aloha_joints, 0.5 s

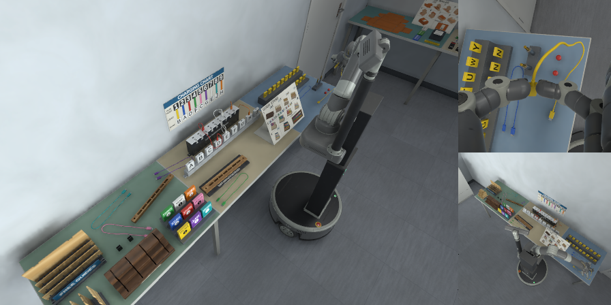R joints 94 23 20 103 11 23 83, 275 -655 316, 36 -51 -79, -93 -10 -35, 5, tips 0 -17 158, 30 101 174, 0 12 161, -30 106 172. Torso joints 798. Base. Camera -186 1324 1442, 40 -51 -76, -79 -61 0
[1.636, 0.408, 0.356, 1.793, 0.190, 0.410, 1.440, 0.04, 0.000, -0.017, 0.158, 0.030, 0.101, 0.174, 0.000, 0.012, 0.161, -0.030, 0.106, 0.172, 0.798, 0.000, 0.000, 0.000]

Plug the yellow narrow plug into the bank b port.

[1.387, 0.097, 0.176, 2.155, 0.425, -0.090, 1.628, 0.00, 0.000, -0.010, 0.154, 0.030, 0.107, 0.170, 0.000, 0.002, 0.155, -0.030, 0.108, 0.171, 0.798, 0.000, 0.000, 0.000]
